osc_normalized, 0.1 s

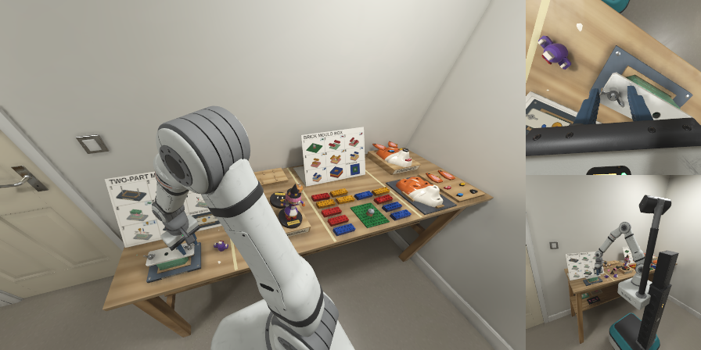R 427 252 87, 0 0 -100, -50 87 0, 40. Base. Camera 4 119 715, 72 -29 -63, -37 -93 0

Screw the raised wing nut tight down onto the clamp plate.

[-0.001, -0.003, 0.004, 0.000, 0.000, 0.000, 0.40, 0.000, 0.000, 0.000]
